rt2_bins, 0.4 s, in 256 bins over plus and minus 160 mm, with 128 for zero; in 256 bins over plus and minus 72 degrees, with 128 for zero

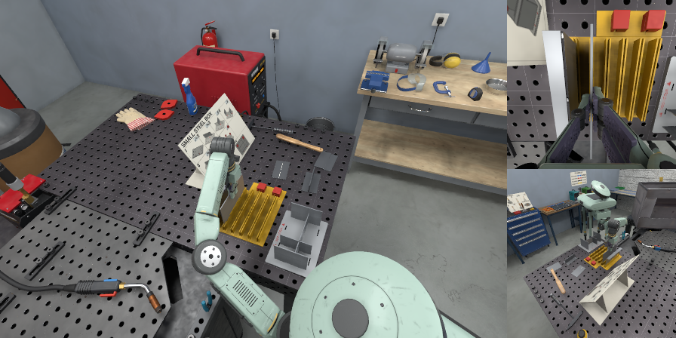R 744 -236 130, 0 0 -100, -94 -34 0, 3. Base. Camera 157 178 1001, 50 -47 -72, -73 -68 -7

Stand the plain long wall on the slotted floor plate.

0 72 116 162 128 126 101 255 128 128 128
